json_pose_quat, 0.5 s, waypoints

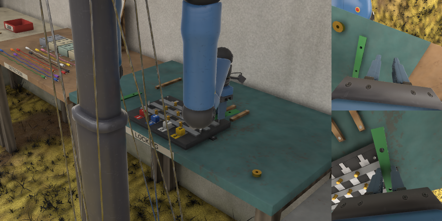R 362 -67 81, 0 -1 -100, -21 -98 1, 24. L 221 521 90, -1 0 -100, -14 99 0, 31. Base. Camera -710 -920 769, 61 65 -44, 73 -68 0
{"right": {"position": [0.362, -0.067, 0.081], "rotation": [0.004, 0.995, -0.104, 0.000], "gripper": 0.024}, "left": {"position": [0.221, 0.521, 0.090], "rotation": [0.003, 0.071, -0.997, 0.001], "gripper": 0.031}, "base": [0.000, 0.000, 0.000]}

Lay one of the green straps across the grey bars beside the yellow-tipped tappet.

{"right": {"position": [0.344, -0.045, 0.071], "rotation": [0.000, 1.000, 0.002, 0.000], "gripper": 0.000}, "left": {"position": [0.222, 0.521, 0.090]}}
